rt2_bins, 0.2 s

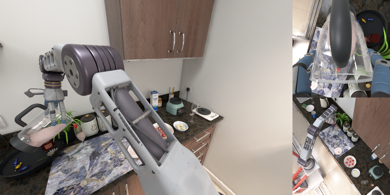R 842 308 315, -9 22 -97, 94 35 -1, 114, tips 18 -64 149, 18 67 148, -18 72 144, -18 -68 146. Base. Camera 232 142 611, 78 -48 -40, -52 -85 0

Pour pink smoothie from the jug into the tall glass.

0 132 119 127 139 131 128 53 128 128 128 128 128 128 128 128 128 128 128 128 128 128 128
